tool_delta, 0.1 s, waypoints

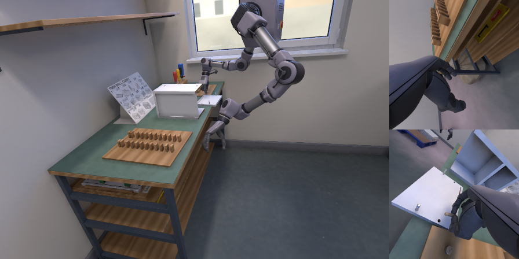R 31 571 1704, 0 100 0, -44 0 -90, 0, tips 15 37 107, 21 53 109, 5 45 63, -12 42 56, -28 39 51. L 40 601 902, 7 83 -56, 100 -6 3, 65, tips 15 -6 124, 24 -87 125, 5 -87 125, -14 -86 122, -36 -87 109. Base. Camera 1417, -5 47 88, 99 11 0

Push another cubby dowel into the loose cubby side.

R501498492492464502500t502506497i499494496m500500500r500500500l500499501 L500500500500500500499t500500500i500500500m500500500r500500500l499500499 B500500500
